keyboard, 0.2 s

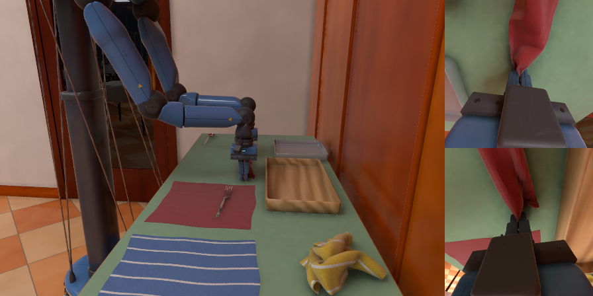R 76 452 1122, 0 100 0, 99 0 -13, 8. L 104 453 1379, 0 100 0, -99 0 13, 7. Base. Camera 468, 0 29 96, 100 1 0

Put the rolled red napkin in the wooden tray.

R> r10 s1 x3 L> r10 s1 x3
